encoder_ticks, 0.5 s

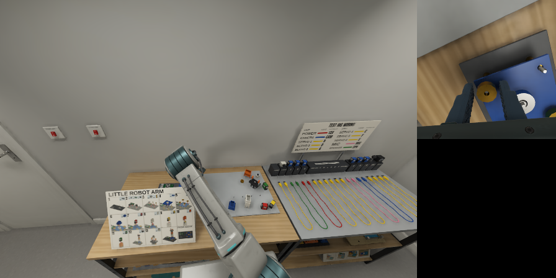R joints -34 64 -29 79 37 46 105, 640 175 69, 1 0 -100, -93 37 -1, 34. Torso joints 589. Base. Camera 11 139 858, 81 -10 -57, -12 -99 0
1659,2779,1720,2949,2467,2569,3246,34,589,0,0,2048

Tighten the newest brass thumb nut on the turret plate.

1755,2747,1883,2945,2259,2527,2617,34,589,0,0,2048
